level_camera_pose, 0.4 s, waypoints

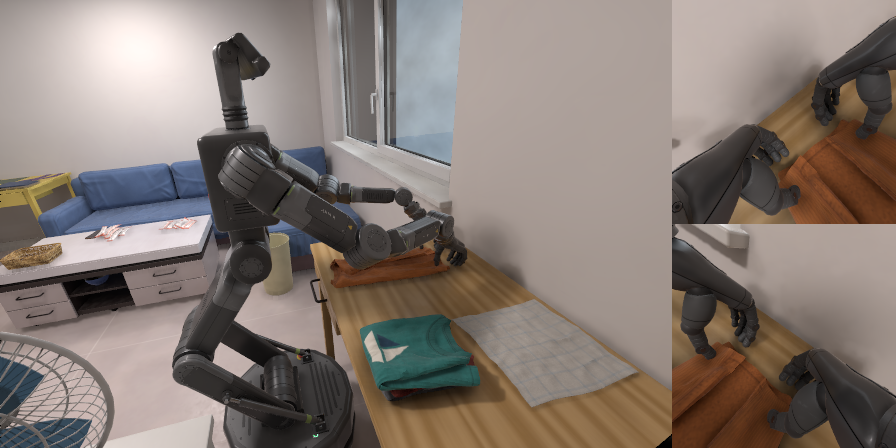R 347 573 956, -15 97 20, 91 5 42, 44, tips 15 17 124, 21 76 125, 4 76 125, -12 77 122, -28 78 109. L 328 572 1073, -6 97 -24, -100 -5 6, 43, tips 15 -18 124, 21 -76 126, 4 -76 125, -13 -77 122, -28 -79 110. Base. Camera 1362, -3 39 92, 100 7 0
R587643489485597520591505542044t500500500i500500500m500500500r500500500l500500500 L582643518494597476400495506043t500500500i500500500m500500500r500500500l500500500 B500500500

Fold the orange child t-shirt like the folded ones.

R587646489485597520591505542044 L582646518
